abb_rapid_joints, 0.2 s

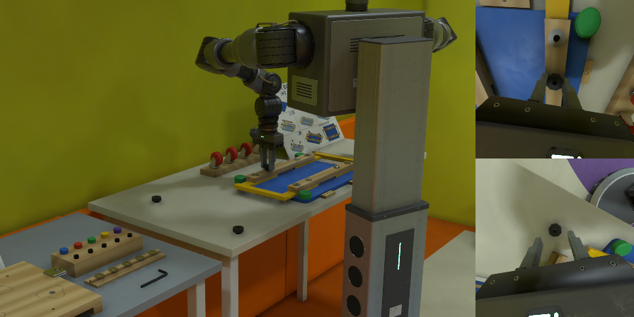R joints 87 61 -124 104 -55 -10 -107, 416 -451 67, 0 0 -100, -84 54 0, 50. L joints 82 1 -117 93 -63 -9 101, 441 34 60, 0 0 -100, 99 16 0, 29. Torso joints 854. Base. Camera -1431 1272 727, 83 -49 -28, -51 -86 0
T_ROB_R: MoveAbsJ [86.6,60.9,-123.6,103.7,-54.5,-9.5,-107.4], vmax, fine, tool0;
T_ROB_R: g_MoveTo 49.7;
T_ROB_L: MoveAbsJ [82.4,1.2,-117.4,93.0,-62.7,-9.1,100.9], vmax, fine, tool0;
T_ROB_L: g_MoveTo 29.0;
Set_torso [853.7];
Set_base [0.0,0.0,0.0];

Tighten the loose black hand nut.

T_ROB_R: MoveAbsJ [86.7,60.9,-123.5,103.8,-54.6,-9.5,-107.4], vmax, fine, tool0;
T_ROB_L: MoveAbsJ [85.8,-0.6,-123.1,94.2,-57.2,-6.6,70.6], vmax, fine, tool0;
T_ROB_L: g_MoveTo 23.0;
